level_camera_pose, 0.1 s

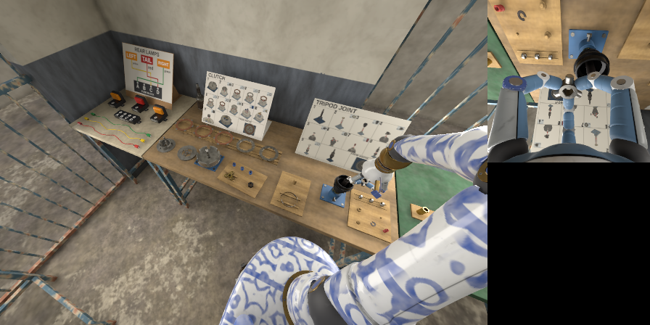R 465 602 348, 14 98 16, -61 -5 79, 21, tips 0 -19 132, 16 9 131, -15 9 131. Base. Camera 1583, 0 81 59, 100 0 0
R616650337514598516439495579021t500500500i500500500m500500500 B500500500

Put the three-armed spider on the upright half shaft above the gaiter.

R610646342505600505437499577006t500507496i491495495m509495494
